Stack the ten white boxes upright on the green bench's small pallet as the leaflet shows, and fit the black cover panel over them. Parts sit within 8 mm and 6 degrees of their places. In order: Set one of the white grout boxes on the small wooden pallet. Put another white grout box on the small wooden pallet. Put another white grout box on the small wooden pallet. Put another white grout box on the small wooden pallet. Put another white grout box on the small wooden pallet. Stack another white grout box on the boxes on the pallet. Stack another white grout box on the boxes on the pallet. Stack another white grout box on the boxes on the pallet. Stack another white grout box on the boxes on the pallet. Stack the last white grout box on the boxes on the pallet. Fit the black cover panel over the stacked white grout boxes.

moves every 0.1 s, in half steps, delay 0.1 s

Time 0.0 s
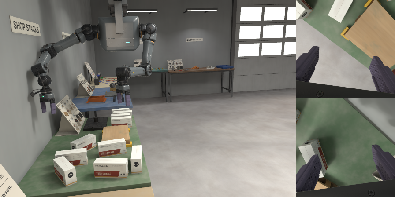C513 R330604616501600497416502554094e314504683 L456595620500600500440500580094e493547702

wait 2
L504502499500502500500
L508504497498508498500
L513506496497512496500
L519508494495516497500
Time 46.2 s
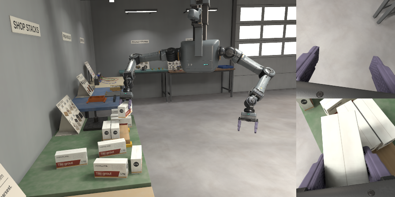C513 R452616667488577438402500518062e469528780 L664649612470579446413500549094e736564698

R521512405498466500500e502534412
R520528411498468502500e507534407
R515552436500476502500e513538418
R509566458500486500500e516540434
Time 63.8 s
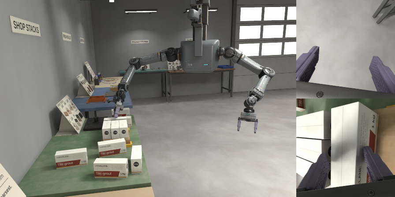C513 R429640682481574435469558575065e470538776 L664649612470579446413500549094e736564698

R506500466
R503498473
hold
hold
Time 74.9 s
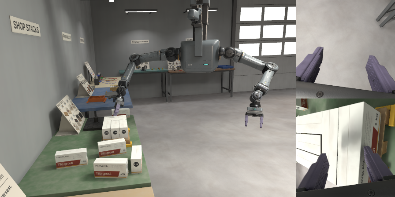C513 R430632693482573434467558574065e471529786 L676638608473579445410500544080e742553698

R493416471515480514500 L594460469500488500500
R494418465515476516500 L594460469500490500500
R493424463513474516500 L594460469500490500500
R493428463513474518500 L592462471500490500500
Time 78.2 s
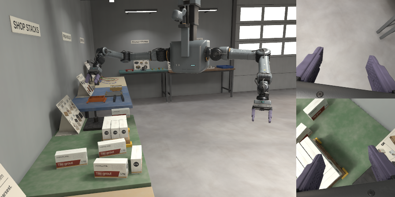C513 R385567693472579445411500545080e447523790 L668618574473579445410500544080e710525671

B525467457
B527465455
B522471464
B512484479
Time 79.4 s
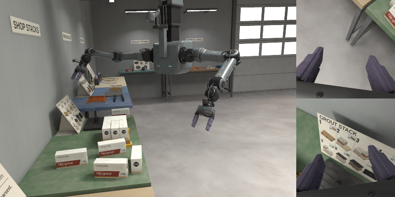C513 R334566753456579456429499570080e424523825 L567618554457579456427499569080e640525634

B513492483
B524483468
B533476456
B536475454
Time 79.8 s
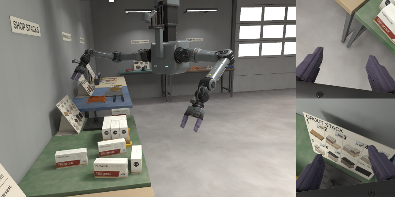C513 R328568765454579459434500575080e421523832 L548618552455579458432500573080e624525627

B530480463
B517489479
B509495489
B514494483
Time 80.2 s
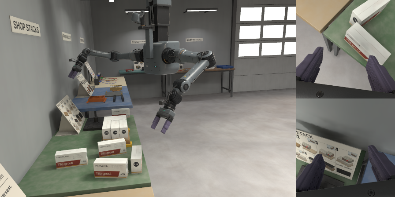C513 R314566788449579464442499582080e415523844 L508618551450579464441500580080e595525617

B527487467
B538482455
B540481455
B532485464
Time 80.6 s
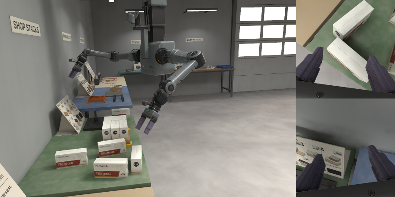C513 R307567805446579469450499587080e413523852 L480618552447579468448500586080e571525610

B517492480
B509497489
B516496482
B531492466
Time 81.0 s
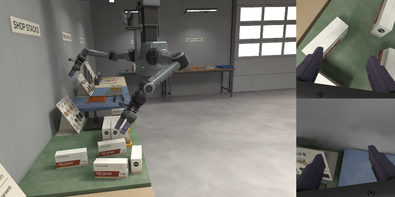C513 R302567820444579474457500590080e410523858 L454618555445579472455500589080e549525605

B541488456
B542488455
B534491464
B519495480
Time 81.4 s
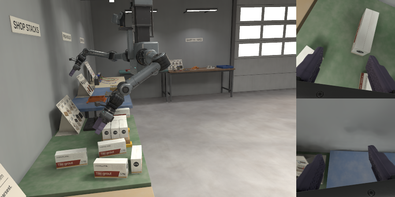C513 R295566842441579481468499595080e408523867 L415618560442579479466500594080e516525598

hold
hold
hold
hold
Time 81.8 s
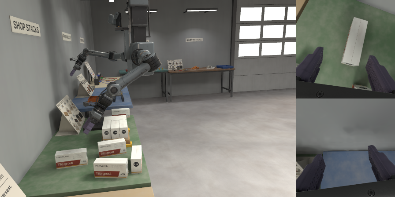C513 R295567848441579482471500596080e408523869 L404618562441579481469500595080e506525597

hold
hold
hold
L500500500
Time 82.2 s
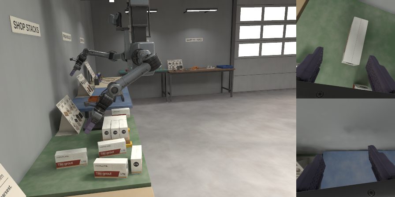C513 R295567848441579483471500596080e408523869 L404618562441579481469500595080e506525597

hold
hold
R500506500 L500504500
R500518500e500518500 L500518500e500518500
R500534500e500536500 L500534500e500536500
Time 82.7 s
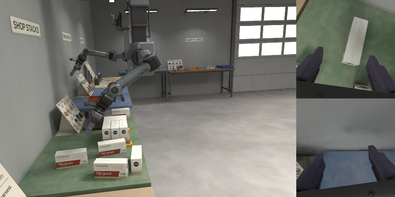C513 R295567848441579483471500596080e408523869 L404619562441579481469500595080e506525597

R500546500e500542500 L500548500e500548500
R500548500e502542502 L500548498e500550500
R500544500e502544502 L498544500e500546500
R500544500e500544500 L502546502e500542500
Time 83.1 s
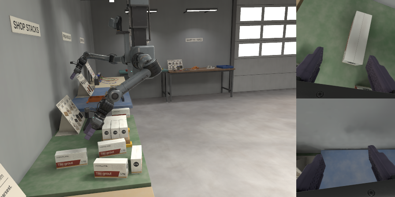C513 R295577848441579483471500596080e408532869 L404628562441579481469500595080e506535597

R500538500e500542500 L498536500e500536500
R500524500e498534498 L500522500e500522498
hold
hold
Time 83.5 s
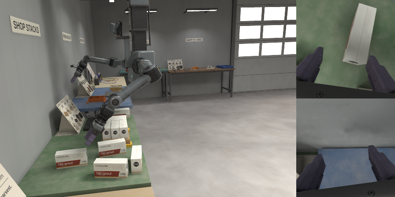C513 R295585848441579483471500596080e408541869 L404636562441579481469500595080e506543597

hold
hold
L500502500
L503500495500502500500
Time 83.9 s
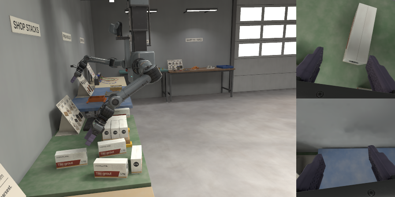C513 R295585848441579483471500596080e408541869 L404636562441579481469500595080e506542597

L512500488500504500500
L526500477500508500500
L543500466500514500500
L553500454500518500500
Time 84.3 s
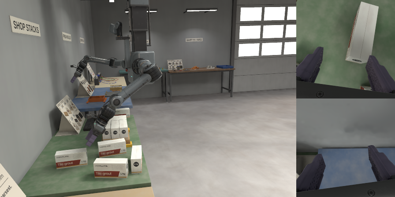C513 R295585848441579483471500596080e408541869 L407636559441579483473500596080e506540597

L563500444500520500500
L570502440500522500500
L572502438500524502500
L568506441500524502500
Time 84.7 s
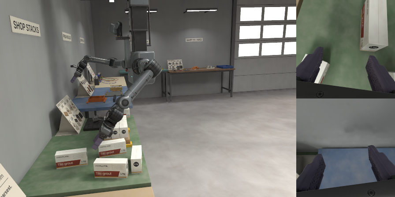C513 R295585848441579482471500596080e408541869 L421636547439579493488500599080e506535597

L559510446498522500500
L554516451498516498500
L541522466500510500500
L525528481502508500500
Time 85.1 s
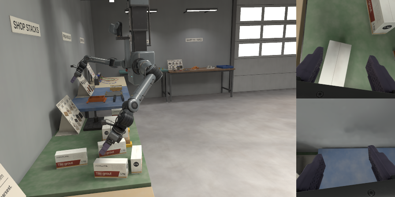C513 R295585848441579482471500596080e408541869 L435638535438579502504500600080e507545598

L512528490500506500500
L503524495500504500500
L504520497500502498500
L502510498
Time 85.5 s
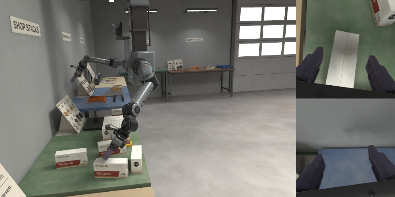C513 R295585848441579483471500596080e408541869 L439644532438578506508500600080e501556598

hold
hold
L498518500
L498538500
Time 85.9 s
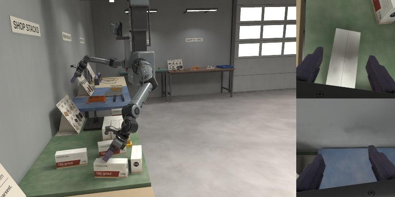C513 R295585848441579483471500596080e408541869 L439645532438578506509500600080e500557598

L498552502
L500556500
L500546500
L498530498500498500469
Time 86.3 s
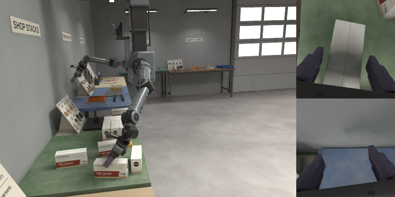C513 R295585848441579483471500596080e408541869 L439655532438578506509500600080e492564600

L502518498
L502512500
L500506500
hold
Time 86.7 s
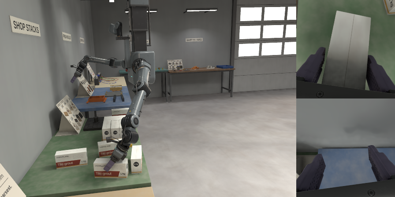C513 R295585848441579483471500596080e408541869 L439660532438578505508500600066e488569601

hold
hold
hold
L498486500e506490497
L498468502e525474491
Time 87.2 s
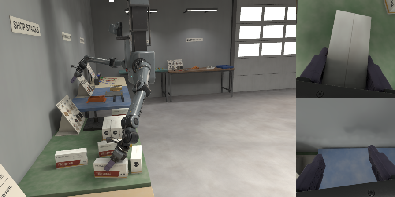C513 R295585848441579483471500596080e408541869 L439660532438578505508500600062e488569601

L498440500500502500500
L498416500498504500500
L493416507498506502500
L489426516498508502500
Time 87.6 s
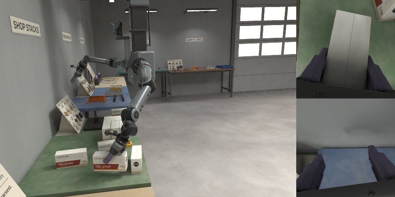C513 R295585848441579482471500596080e408541869 L438648534439579506510500600062e497561599

L486436521500508502500e542432494
L480438526500508500500e527400491
L476442537500512500500e509392492
L476446545500514500500
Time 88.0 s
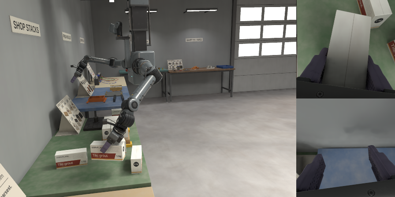C513 R295585848441579483471500596080e408541869 L434636540439579510516500599062e507545598

L472448556500516502500
L466444569500520502500
L464448580500524500500e503446508
L463454586500526500500e503458508
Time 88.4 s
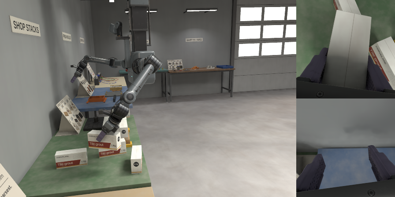C513 R295585848441579483471500596080e408541869 L428625555441578518530500595062e506527598

L464464590500526500500e497462507
L464470594500526500500e491466506
R500500498 L467474596500528502500e489472504
L471480597500528502500e491478504
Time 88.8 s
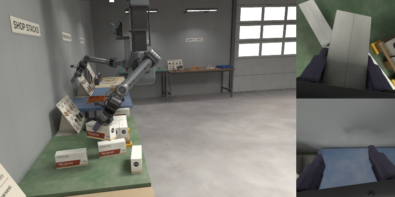C513 R295585848441579483471500596080e408541869 L419619579447578532551500586062e505517600

L475484598500526500500e486484503
L478488600500528500500e482488501
L480488599500528500500e480492500
L482490601500528502500e482494499
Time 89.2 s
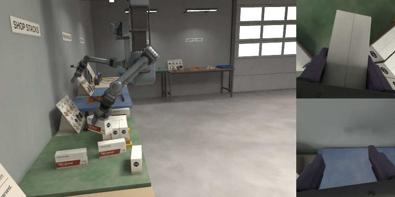C513 R295585848441579483471500596080e408541869 L414617599454579541566500575062e503515600

L488494600500528502500e480494500
L490494601500528500500
L492492603500526500500
L494492603502526500500
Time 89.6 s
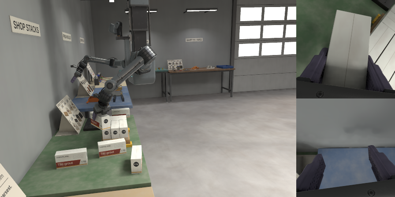C513 R295585848441579483471500596080e408541869 L411617626464578551582500557062e497514599

L500494602502528500500
L502494601500528500500
L505494603500526500500
L509494602500526500500
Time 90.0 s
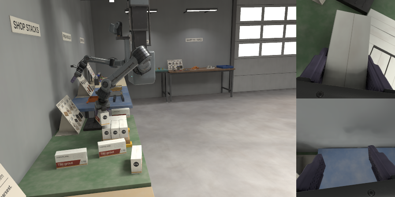C513 R295585848441579483471500596080e408541869 L411617646475579557591500541062e491514599

L510494598500526500500
L511492592500524500500
L512492579500522500500
L512494565500518502500e443478523
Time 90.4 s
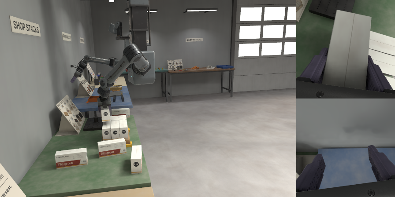C513 R295585848441579483471500596080e408541869 L414617668486579560597500522062e477510601

L509494547502512500500
L505494530500508500500
L503494514500504500500
hold
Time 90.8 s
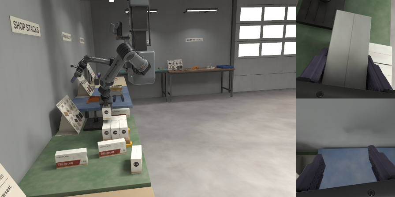C513 R295585848441579483471500596080e408541869 L416617678492578561599500513062e467507605

hold
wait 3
L497494496
hold
hold
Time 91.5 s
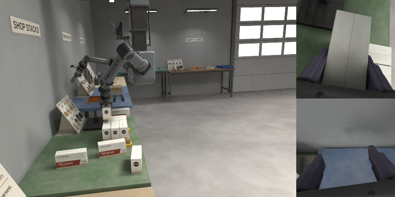C513 R295585848441579483471500596080e408541869 L416617678492578562599500513062e466507605

L498496498
L498506498
L499516496
L499520496
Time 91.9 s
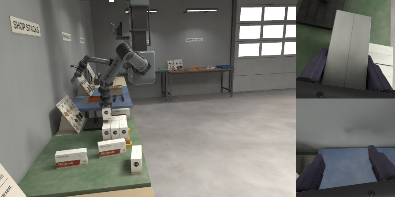C513 R295585848441579483471500596080e408541869 L416618678492578562599500513062e466508605

L500520498498500500500
L500516498
L498518500500500500518
L498510498
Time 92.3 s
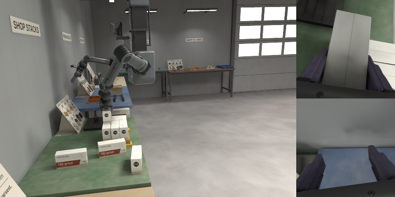C513 R295585848441579483471500596080e408541869 L416624678492578561599500513062e462511605

hold
L500502498
hold
hold
